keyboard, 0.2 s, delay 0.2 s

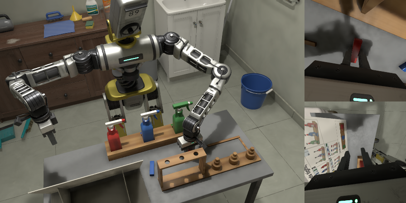R -462 819 714, 1 100 0, -52 0 86, 34. L 115 1085 814, -1 100 0, -92 -1 -39, 21. Base. Camera 1101, -4 67 74, 100 6 0

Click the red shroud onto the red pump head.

L> a13 r18 s4 e3 x4
